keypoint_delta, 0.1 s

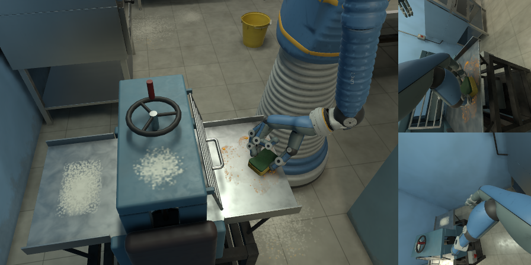R -259 367 1289, 17 47 -87, -92 39 3, 154, tips 26 -17 196, 37 167 199, 7 168 200, -22 168 194. L 228 864 663, -44 83 -35, 66 4 -75, 53, tips 26 -35 198, 41 -114 200, 11 -113 200, -19 -65 104. Camera 1753, 0 74 67, 100 1 0

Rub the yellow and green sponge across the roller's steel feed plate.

R499500501501501500501500499 L506504435494496506513500482t500496499i500503499m500501499r500500500
